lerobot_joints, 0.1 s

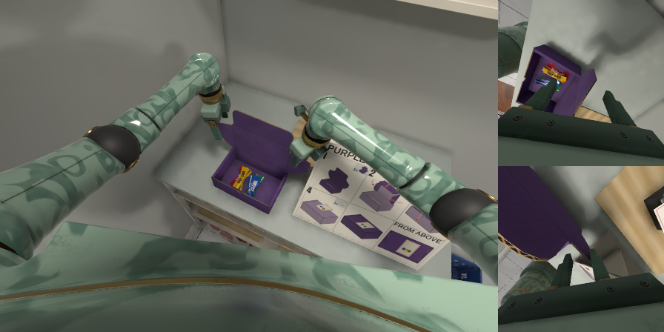R joints 44 22 -60 89 81 -108 45, 442 -96 204, 8 8 -99, 69 -73 -1, 32. L joints 49 13 -41 57 78 -108 -31, 541 167 205, 1 -11 -99, 100 -1 1, 86. Torso joints 572. Base. Head 8 60. Camera 83 9 753, 50 7 -86, 14 -99 0
{"right_j1.pos": 43.6, "right_j2.pos": 21.8, "right_j3.pos": -60.5, "right_j4.pos": 89.4, "right_j5.pos": 80.5, "right_j6.pos": -107.9, "right_j7.pos": 44.9, "right_grip.pos": 29, "left_j1.pos": 48.8, "left_j2.pos": 13.3, "left_j3.pos": -41.0, "left_j4.pos": 57.3, "left_j5.pos": 77.6, "left_j6.pos": -108.1, "left_j7.pos": -31.5, "left_grip.pos": 78, "t1.pos": 572.1, "forward.pos": 0.0, "left.pos": 0.0, "turn_left.pos": 0.0, "pan.pos": 8.1, "tilt.pos": 59.8}

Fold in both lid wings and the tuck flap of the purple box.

{"right_j1.pos": 42.3, "right_j2.pos": 20.7, "right_j3.pos": -59.5, "right_j4.pos": 90.4, "right_j5.pos": 79.0, "right_j6.pos": -110.0, "right_j7.pos": 55.7, "right_grip.pos": 28, "left_j1.pos": 46.8, "left_j2.pos": 14.5, "left_j3.pos": -40.2, "left_j4.pos": 61.6, "left_j5.pos": 77.4, "left_j6.pos": -108.9, "left_j7.pos": -20.8, "left_grip.pos": 77, "t1.pos": 571.9, "forward.pos": 0.0, "left.pos": 0.1, "turn_left.pos": 0.0, "pan.pos": 8.0, "tilt.pos": 59.8}
